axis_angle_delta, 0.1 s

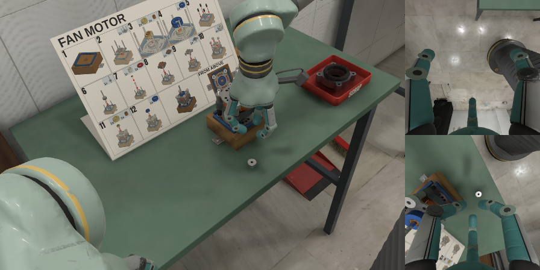R 513 -184 108, 0 -1 -100, 7 100 -1, 26, tips 0 -21 146, 19 10 147, -18 11 146. L 539 291 231, 0 0 -100, 0 -100 0, 142, tips 0 82 147, 71 -41 147, -71 -41 147. Base. Camera 377 362 676, 29 -63 -72, -93 -35 -7

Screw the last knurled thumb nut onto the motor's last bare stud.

right position: -0.4 1.9 -5.4; rotation: 0.13 0.03 -0.99 5.0; gripper: 2.6; thumb: 0.0 0.0 0.0; index: 0.0 0.0 0.0; middle: 0.0 0.0 0.0
left position: 0.0 0.0 0.0; rotation: 0.22 -0.98 -0.03 0.1
base: 0.0 0.0 0.0
